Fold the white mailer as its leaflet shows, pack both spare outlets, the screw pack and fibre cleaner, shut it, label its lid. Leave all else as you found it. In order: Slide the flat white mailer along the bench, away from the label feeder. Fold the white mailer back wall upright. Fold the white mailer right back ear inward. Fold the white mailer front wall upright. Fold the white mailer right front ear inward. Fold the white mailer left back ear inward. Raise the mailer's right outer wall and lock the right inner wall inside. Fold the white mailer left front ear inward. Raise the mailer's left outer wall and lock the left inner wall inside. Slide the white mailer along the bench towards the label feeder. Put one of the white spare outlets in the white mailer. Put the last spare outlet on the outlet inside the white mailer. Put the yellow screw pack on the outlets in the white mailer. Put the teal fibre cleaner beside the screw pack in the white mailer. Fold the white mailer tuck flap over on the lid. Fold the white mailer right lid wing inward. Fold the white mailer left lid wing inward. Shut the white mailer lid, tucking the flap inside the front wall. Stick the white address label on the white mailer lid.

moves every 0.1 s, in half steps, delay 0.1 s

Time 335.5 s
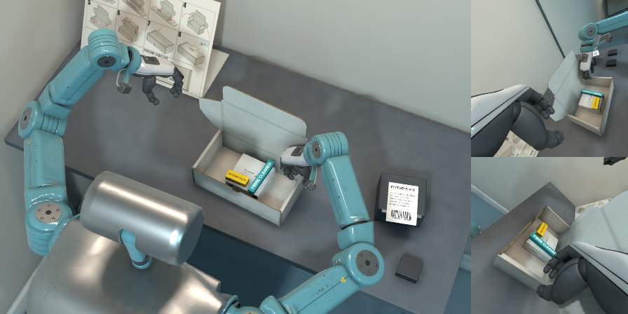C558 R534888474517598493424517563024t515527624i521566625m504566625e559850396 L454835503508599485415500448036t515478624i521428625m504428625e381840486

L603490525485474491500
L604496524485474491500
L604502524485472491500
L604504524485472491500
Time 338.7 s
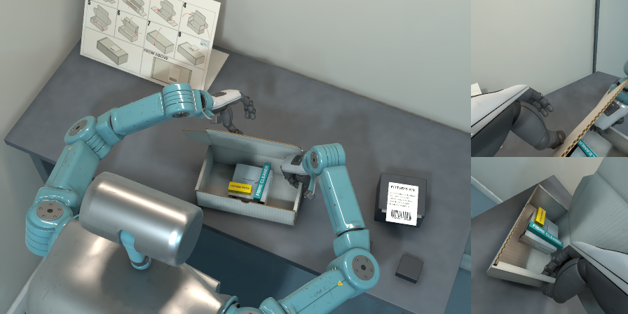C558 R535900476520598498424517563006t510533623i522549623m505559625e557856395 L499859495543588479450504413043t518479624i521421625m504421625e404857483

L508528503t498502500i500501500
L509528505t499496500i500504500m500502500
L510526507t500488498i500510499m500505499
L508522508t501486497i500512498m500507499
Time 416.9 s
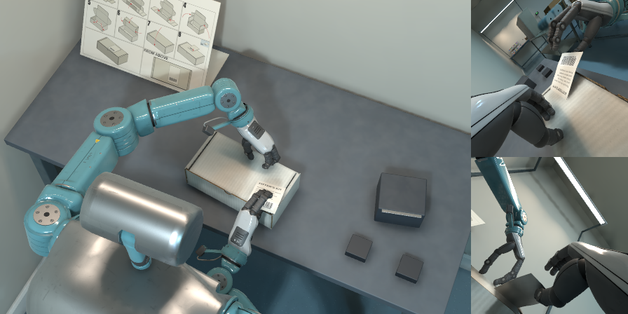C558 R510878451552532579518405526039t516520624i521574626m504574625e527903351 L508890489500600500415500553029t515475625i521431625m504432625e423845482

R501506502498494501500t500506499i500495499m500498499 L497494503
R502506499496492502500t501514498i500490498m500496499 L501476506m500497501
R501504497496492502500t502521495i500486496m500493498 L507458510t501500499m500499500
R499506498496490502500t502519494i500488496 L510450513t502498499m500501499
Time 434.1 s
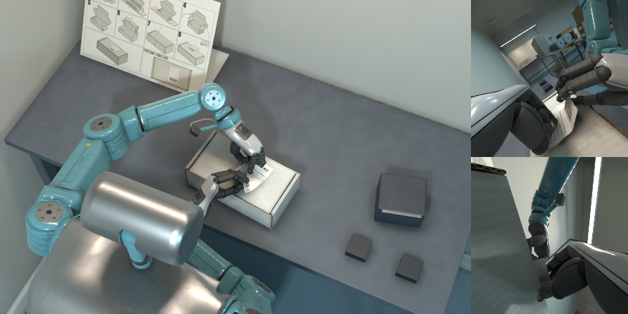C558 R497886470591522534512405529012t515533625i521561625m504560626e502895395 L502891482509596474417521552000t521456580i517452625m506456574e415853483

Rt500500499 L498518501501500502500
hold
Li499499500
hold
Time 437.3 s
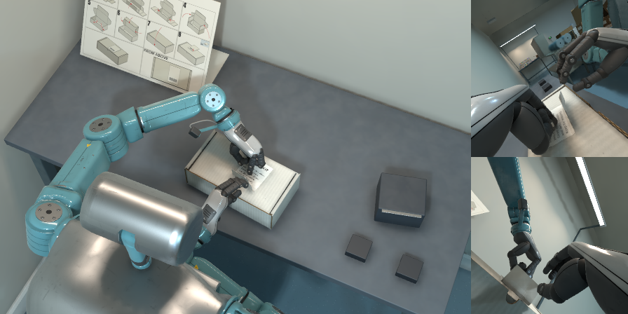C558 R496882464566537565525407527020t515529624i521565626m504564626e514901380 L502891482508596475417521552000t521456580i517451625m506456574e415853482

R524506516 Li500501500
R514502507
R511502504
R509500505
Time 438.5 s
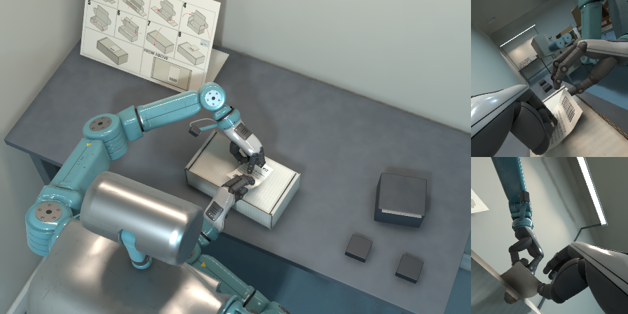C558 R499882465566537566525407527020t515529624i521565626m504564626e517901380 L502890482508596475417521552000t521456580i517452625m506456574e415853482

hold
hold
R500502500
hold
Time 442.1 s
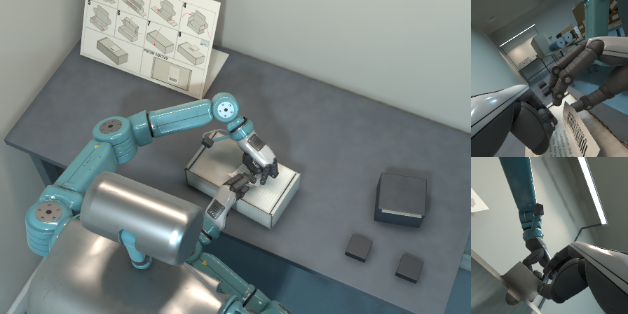C558 R500883466566537566525407527020t515529624i521565626m504564626e517900380 L510891474508596475417521552000t521456580i517452625m506456574e420853481

L515496494
hold
hold
hold
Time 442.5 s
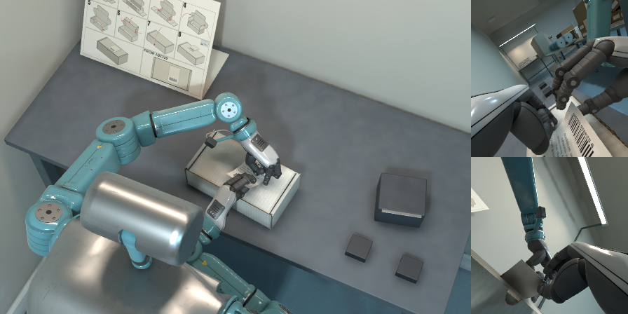C558 R500883466566537565525407527020t515529624i521565626m504564626e517900380 L512890473508596475417521552000t521456580i517452625m506456574e423852480

L507494516
L511492535
L505496546
L494504546
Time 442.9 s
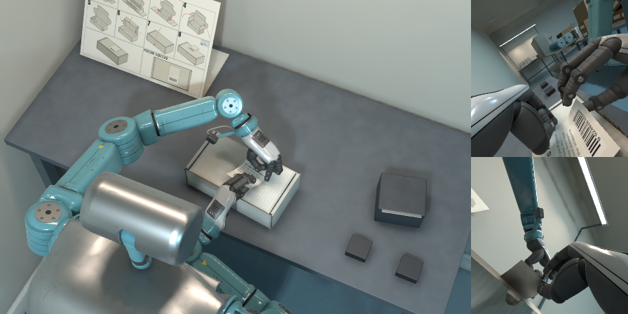C558 R500883466566537566525407527020t515529624i521565626m504564626e517900380 L514889477508596475417521552000t521456580i517452625m506456574e425851479

L494512531
L498516510
L500516500
L498512501i500501500
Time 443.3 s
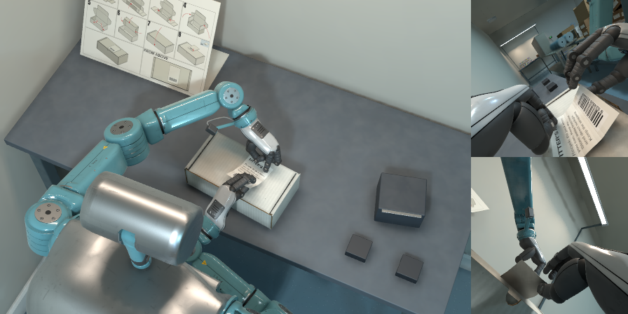C558 R500883466566537565525407527020t515529624i521565626m504564626e517900380 L513891483508596474417521552000t521456580i517452625m506456574e428850478

L498504501
L497494503
L480490515
L467490525i500499500e474492516
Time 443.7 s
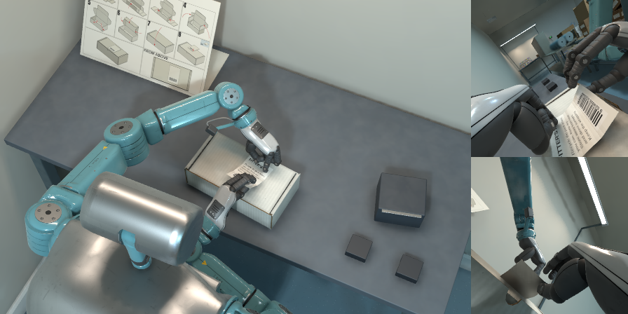C558 R500883466566537565525407527020t515529624i521565626m504564626e517900380 L513891483508596475417521552000t521456580i517453624m506456574e428850478

L474504520e481496511
L490514507
L499516498i500498501
L500510500i500498501
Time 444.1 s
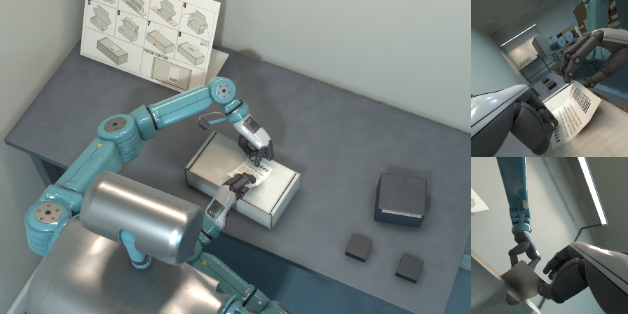C558 R500883466566537566525407527020t515529624i521565626m504564626e517901380 L508891487508596475417521552000t521456580i518454624m506456574e424850480

L500502500
L496494502i499497501
L481490512i499497501
L467490525
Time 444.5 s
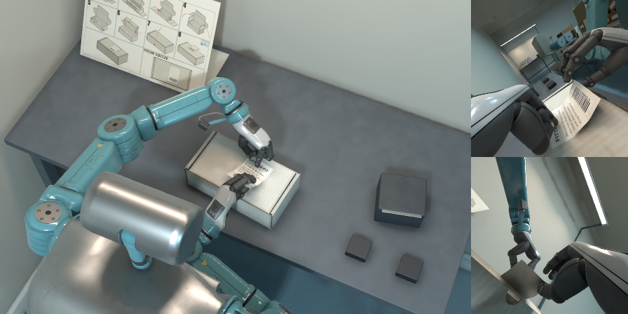C558 R500883466566537565525407527020t515529624i521565626m504564626e517901380 L508891487508596475417521552000t521456580i518453624m506456574e424850480

L474502520i500501500
L491514508i500501500
L500518500
L500512500
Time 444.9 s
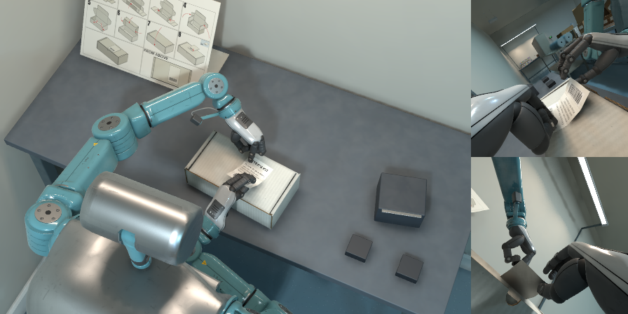C558 R500883466566537566525407527020t515529624i521565626m504564626e517901380 L503891491508596475417521552000t521456580i517452625m506456574e421850481

R499504498 L498504501
R498506496 L498494496i500498501
R498508495 L500486480
R496506495 L500482461
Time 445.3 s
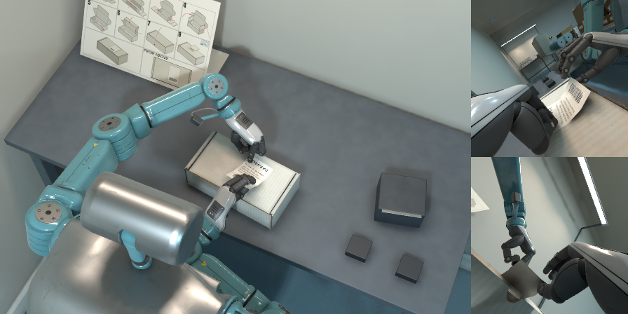C558 R500883466566537566525407527020t515529624i521565626m504564626e517901380 L503891491508596475417521552000t521456580i517453624m506456574e421850481

L498490451
L497500453e472506506
L499514472i500501500e484506503
L500522489
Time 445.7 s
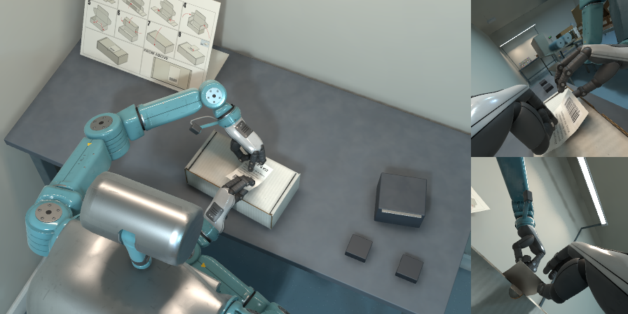C558 R499884465566537566525407527020t515529624i521565626m504564626e517901379 L503889481508596475417520552000t521456580i517451625m506456574e415852483

L500522500
R500500500 L500514500
R498500495 L498512501
R496502491 Li499498501
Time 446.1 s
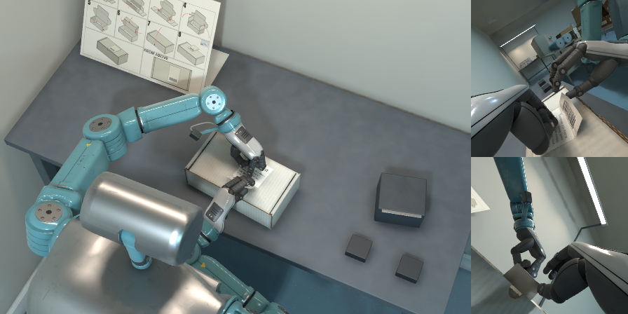C558 R499884465566537566525407527020t515529624i521565626m504564626e516901379 L503891480509596474417521552000t521456580i518453624m506456574e414853482

R493502490
R493500490
R495500493
hold
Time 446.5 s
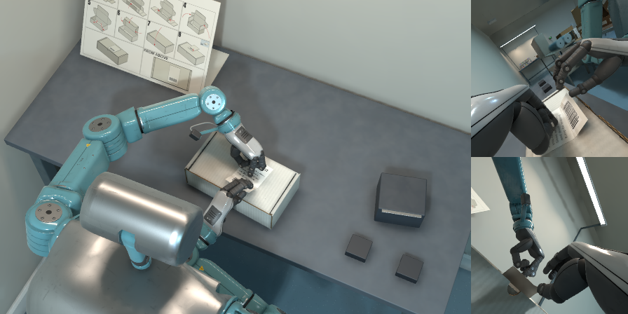C558 R498884463566537565525407527020t515529624i521565626m504564626e516902378 L503891480509596474417521552000t521456580i517453624m506456574e414853482

hold
hold
hold
R515482489 L499504503i500499500
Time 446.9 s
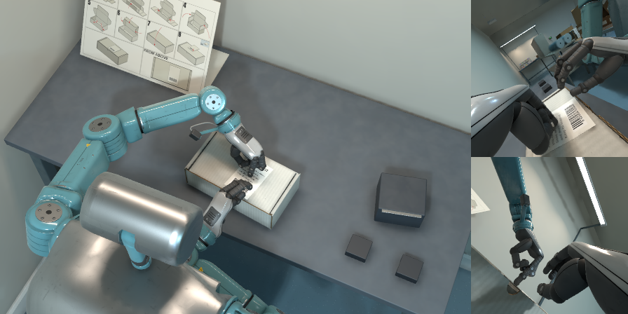C558 R498884463566537566525407527020t515529624i521565626m504564626e516902378 L503891480509596474417521552000t521456580i517453624m506456574e414853482

R533466477t500497500i500503500m500503500 L495494504
R560464472t500491500i500508500m500509500e557490475 L480490513i500498501
R580470474498500501500t500488500i500512500m500512500e573484468 L463488521i500499501
R589474474e576480460 L471502515i500501500
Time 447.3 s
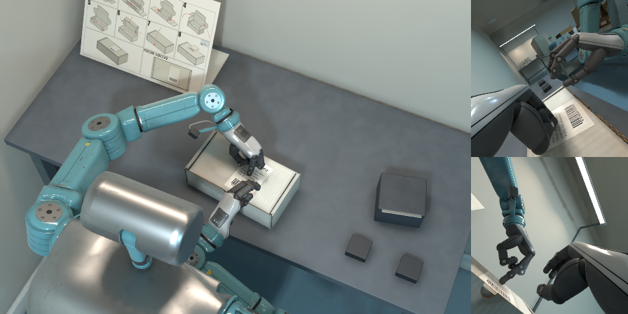C558 R505879459566537566526407527026t515526624i521568626m504567626e522901375 L501890481508596475417521552000t521456580i517452625m506456574e413852483

R591476473499500503500e575476456 L489516505
R591476473499500503500e574470455 L500518500
R591474473e571466452 L500512500
R589474474498500501500e568460451 L499502503i500499500
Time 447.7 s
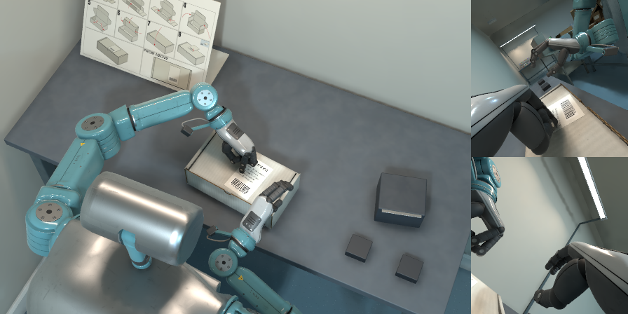C558 R524873453565539565527408528044t515517624i521577626m504576626e539896366 L497891483509596474417521552000t521456580i517453624m506456574e410853483

R584478476e562458451 L494494496
R553486486e537470471 L476490469
R519494494500502500500 L458490444
R500498500 L466504456i500498501
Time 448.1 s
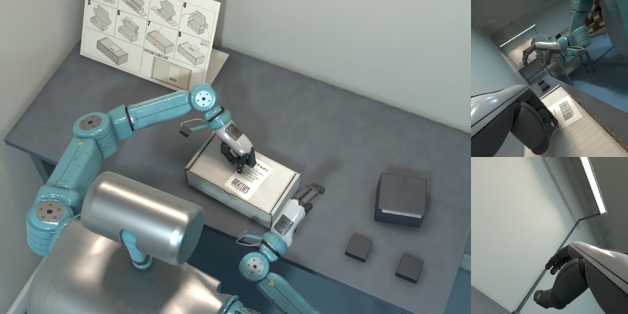C558 R540869448564540565527408529045t515517624i521577626m504577626e551888356 L495890480508596475417521552000t521456580i518454624m506456574e406853484

L486516484
L500518500
L501510502i499499500
L500502500
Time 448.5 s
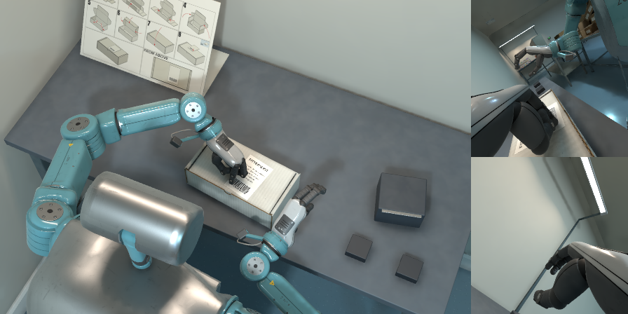C558 R540869448565540565528408529045t515517624i521577626m504577626e551888357 L491892475508596475417521552000t521456580i518454624m506456574e400855484

L504492498i499498501
L520486487
L533488475
L526504480
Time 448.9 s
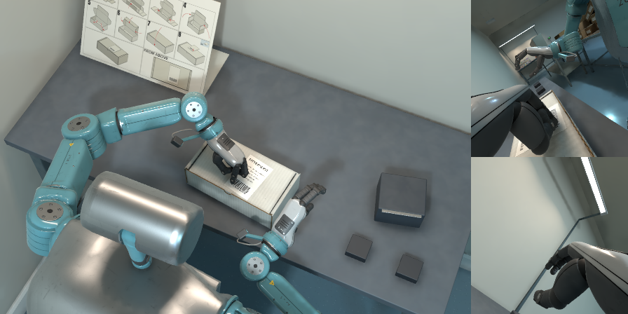C558 R540869448565540565528408529045t515517624i521577626m504577626e551888357 L492890474508596475417521552000t521456580i517453624m506456574e401855484

L510516493
L502518499
L500510500e500498500
L498502501i500501500
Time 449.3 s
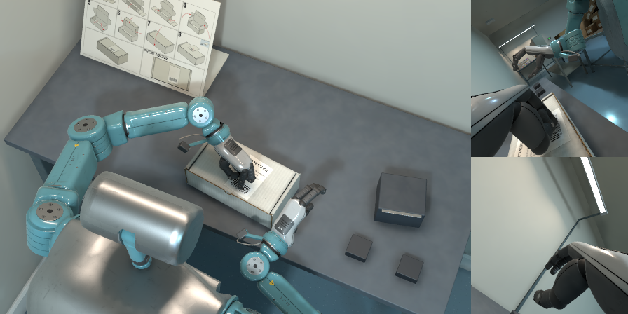C558 R540869448565540565527408529045t515517624i521577626m504577626e551888357 L496892471508596474417521552000t521456580i517452625m506456574e404856484

L502494499i500501500
L519488488i500501500
L533488475
L526502480i500499500
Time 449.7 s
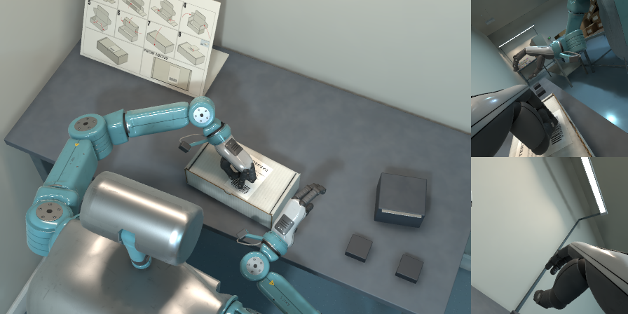C558 R540869448565540565527408529045t515517624i521577626m504577626e551888357 L496891471508596475417521552000t521456580i517453624m506456574e406854484

L509516492
L500518500
L500512500i500498501
L500500500
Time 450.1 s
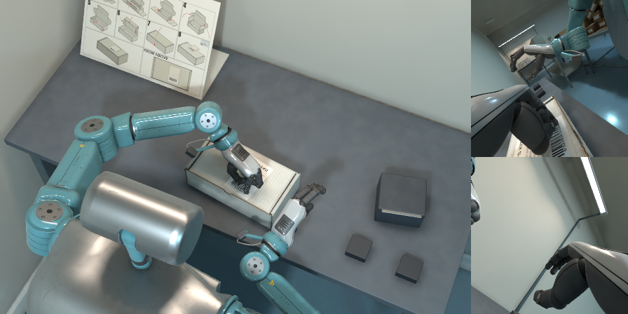C558 R540869448565540565528408529045t515517624i521577626m504577626e551888357 L501892467508596474417521552000t521456580i518454624m506456574e409855483

L502492505
L523486532i499497501
L544486555i499499500
L534502542
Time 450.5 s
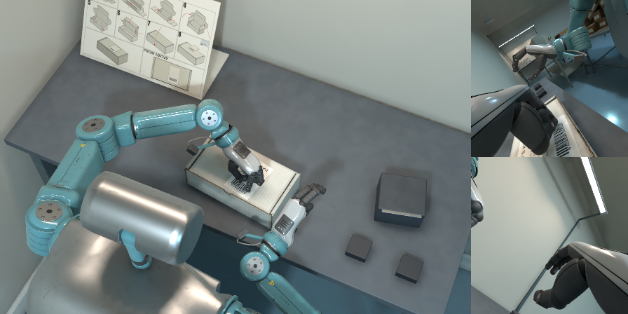C558 R540869448565540565527408529045t515517624i521577626m504577626e551888357 L501891469508596475417521552000t521456580i518453624m506456574e411854483

L514516516
L502518504
L500510500i500499501
L498504501
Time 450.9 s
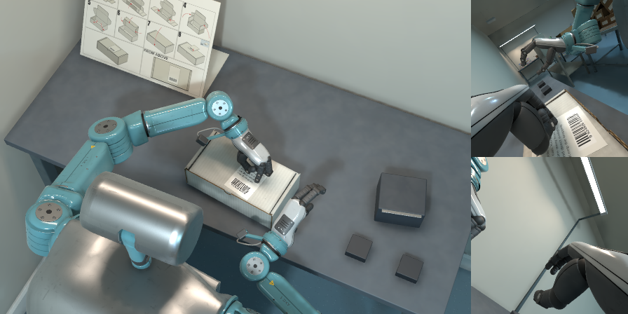C558 R540869448565540565528408529045t515517624i521577626m504577626e551888357 L507891476508596474417521552000t521456580i517452624m506456574e418854481

L498492505i500499500e498488505
L499474522
L499458542
L498454551
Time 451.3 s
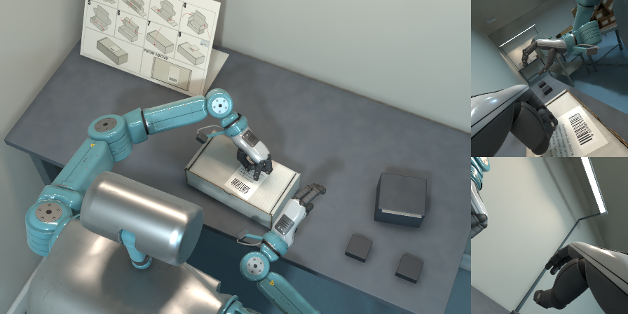C558 R540869448565540565528408529045t515517624i521577626m504577626e551888357 L507889478508596475417521552000t521456580i518454624m506456574e418852482

L497456554i500498501
L497456554
L498458551
L498474531
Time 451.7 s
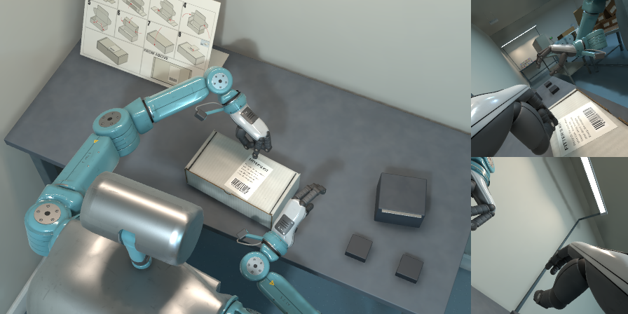C558 R540869448565540565528408529045t515517624i521577626m504577626e551888357 L506880489508596474417521552000t521456580i518453624m506456574e423845481

hold
hold
hold
L481514482
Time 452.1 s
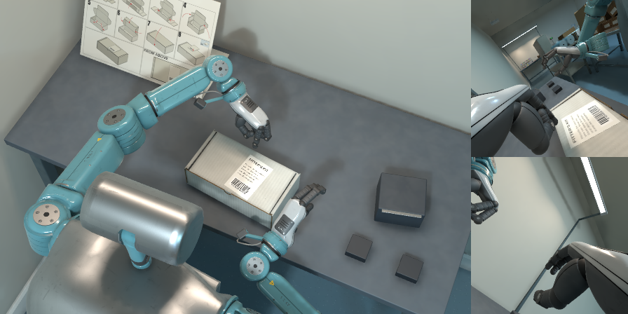C558 R540869448565540565528408529045t515517624i521577626m504577626e551888357 L506876493508596474417521552000t521456580i518453624m506456574e426842481

L461528460
L451536452e413538521
L452534449e421530513
L453534448e427528508
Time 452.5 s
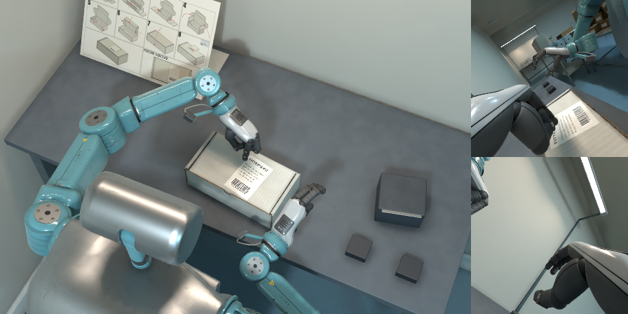C558 R540869448565540565527408529045t515517624i521577626m504577626e551888357 L498882485508597475417520552000t521456580i518452624m506456574e414847484

L454534450
L465534461
L479534472
L491528484
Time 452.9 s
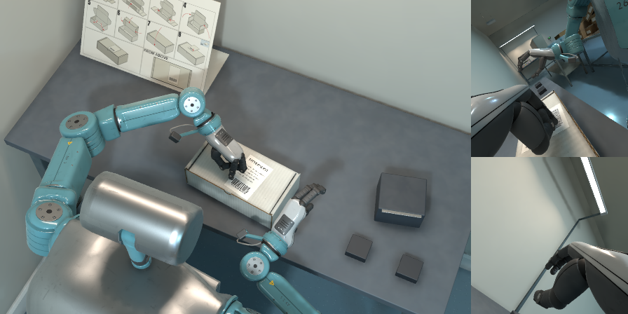C558 R540869448565540565527408529045t515517624i521577626m504577626e551888357 L490888476508596475417521552000t521456580i518452624m506456574e400853485

L498522495
L500514500
L501514502i499499500
hold
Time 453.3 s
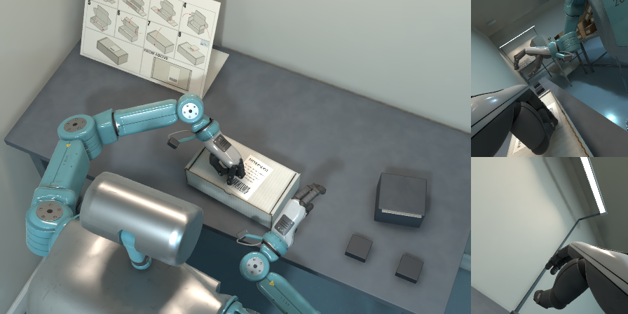C558 R540869448565540565527408529045t515517624i521577626m504577626e551888357 L489892474509596475417521552000t521456580i518453624m506456574e398855484

L499512503
L499500503
L501486508i499497501
L509466535i499497501
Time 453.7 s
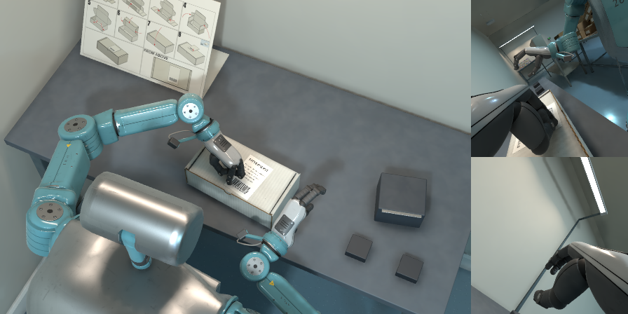C558 R540869448565540565528408529045t515517624i521577626m504577626e551888357 L489892474508596475417521552000t521456580i517454624m506456574e399856484

L517450563i500498501
L519444579
L518448577
L512466547
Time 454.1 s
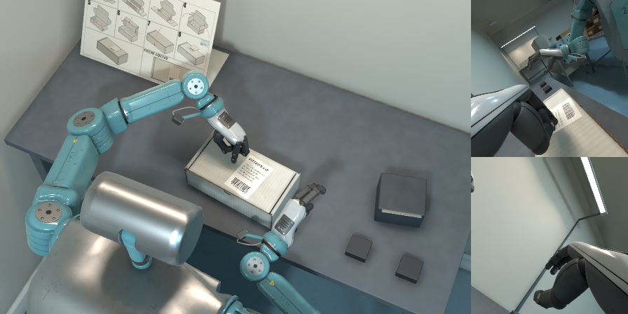C558 R540869448565540565528408529045t515517624i521577626m504577626e551888357 L493882488508596474417521552000t521456580i517452625m506456574e406850485

L505488515
hold
hold
R513498501t500497501i500502500m500503500 L467490514502496499500e462490508
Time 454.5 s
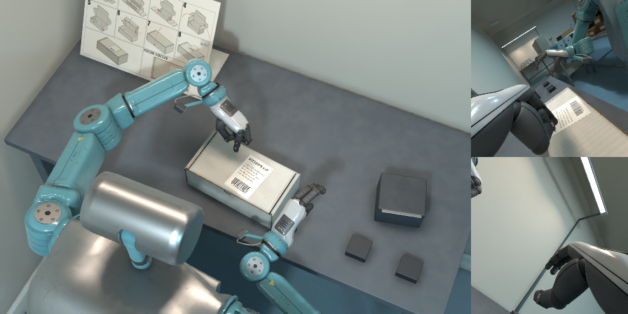C558 R540869448565540565528408529045t515517624i521577626m504577626e551888357 L494879492508596474417521552000t521456580i518452625m506456574e411847485

R524494500t500492501i500508500m500508500 L433478527504492498500
R527492501t500488500i500512500m500512500 L419470533504490498500
R527494501 L420472531504490498500
R529494502 L422472532504490498500
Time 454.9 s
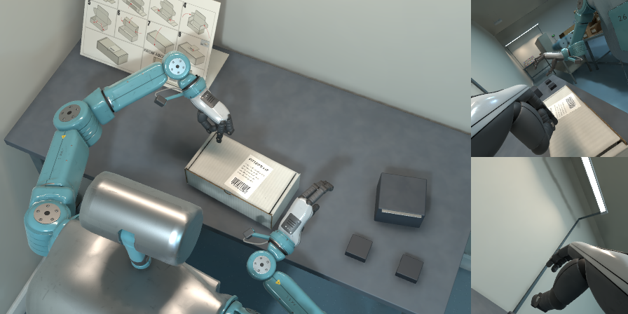C558 R544868448565540565527408529059t515510625i521584626m504584626e553885355 L482875496510597477415520548000t521456580i517452625m506456574e399845487

R529492501 L420472533504490498500
R529492501 L418472532504490498500e428484495
R529492501 L420472531504490498500e431482491
R529494502 L422472532504490498500e438484488
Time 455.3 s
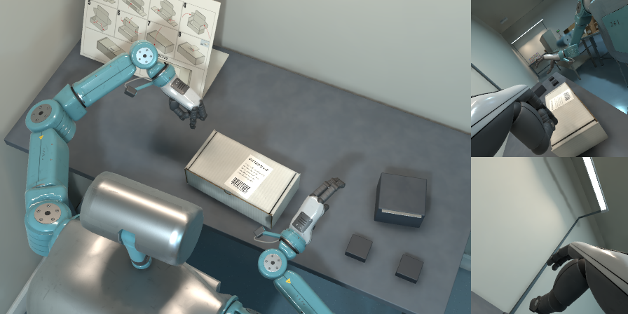C558 R551866449565540565528408529070t515505624i521589626m504589626e557882352 L463868504514597482411520541000t521456580i517452625m506456574e383843486

R527492501 L426474530504490498500
R515496500 L453484518
L484494507
R503502501
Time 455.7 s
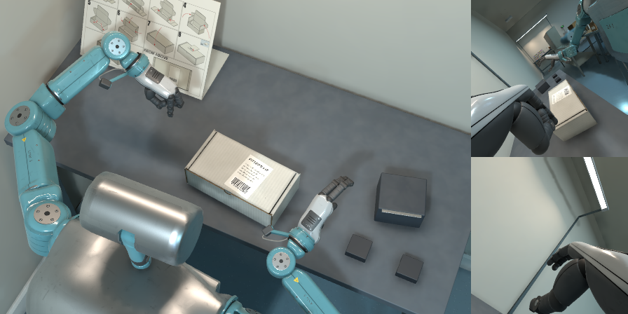C558 R555865449565540565527408529070t515505624i521589626m504589626e559879350 L451864509516597485409521537000t521456580i517452625m506456574e372840484

hold
hold
Lt500500508i499492502m500500504
Lt498507527i499474504m500499520
Lt496530542i501454502m498472544
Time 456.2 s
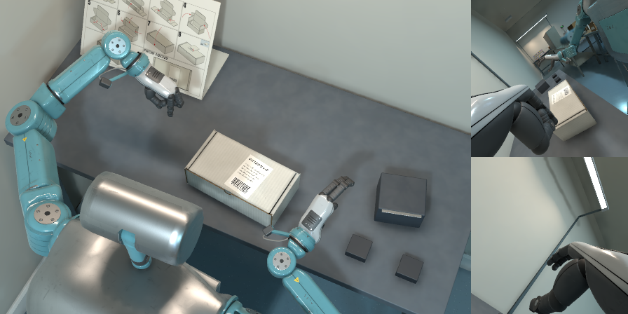C558 R556865449565540565528408529070t515505624i521589626m504589626e559879350 L451864509516598484409520537000t521456582i517450625m506456575e372840484

Lt495553534i503455499m498446545
Lt496548516i505469496m499447528
Li503485496m500463507
Lt499511498i502493498m500483500
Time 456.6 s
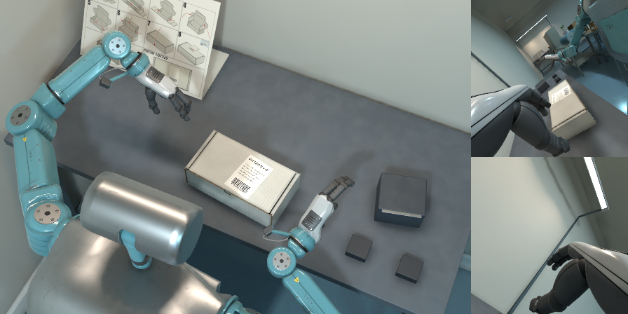C558 R556865449565540565528408529070t515505624i521589626m504589626e559879350 L451864509516598484409520537080t516501625i519401626m504411626e372840484

Lt500505499
hold
hold
hold
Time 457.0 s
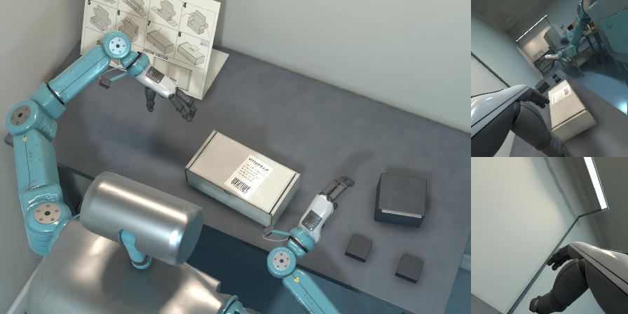C558 R556865449565540565528408529070t515505624i521589626m504589626e559879350 L451864509516598484409520537096t515512623i521395625m504395626e372840484

hold
hold
hold
hold
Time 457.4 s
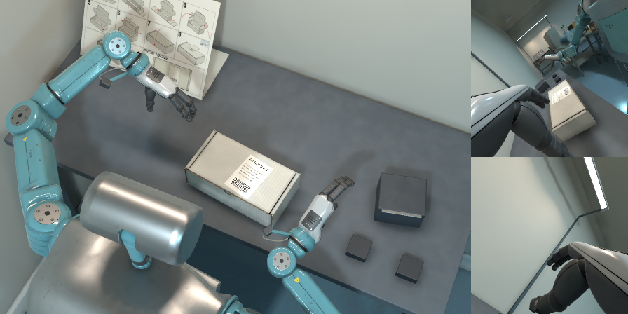C558 R556865449565540565528408529070t515505624i521589626m504589626e559879350 L451864509516598484409520537096t515512623i521395624m504394626e372840484

hold
hold
hold
hold
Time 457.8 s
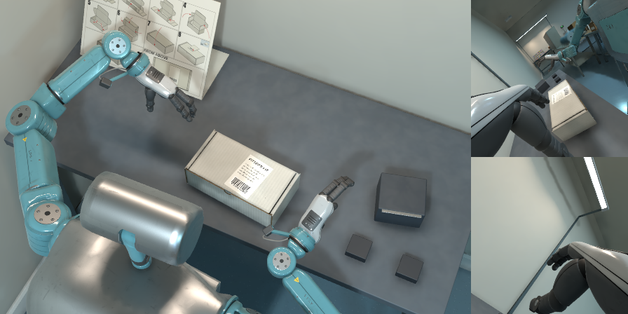C558 R556865449565540565528408529070t515505624i521589626m504589626e559879350 L451864509516598484409520537096t515512623i521395624m504394626e372840484

done
